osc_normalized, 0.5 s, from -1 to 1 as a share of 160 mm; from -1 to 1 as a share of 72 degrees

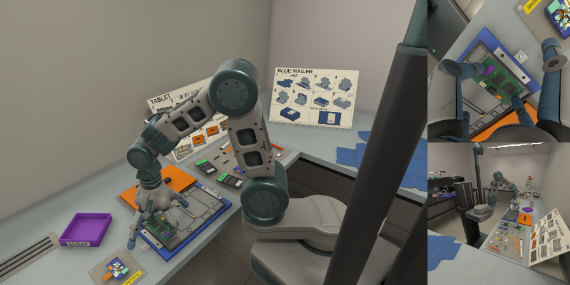R 398 321 868, 0 0 -100, 99 15 0, 78, tips 0 -48 157, 103 0 153, 0 49 157, -103 0 153. Base. Camera -138 514 1473, 68 -52 -52, -63 -78 -4

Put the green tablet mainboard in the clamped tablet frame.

[-0.003, 0.004, -0.035, 0.000, 0.000, 0.000, 0.22, 0.000, 0.000, 0.000, 0.000, 0.000, 0.000, 0.000, 0.000, 0.000, 0.000, 0.000, 0.000, 0.000, 0.000, 0.000]
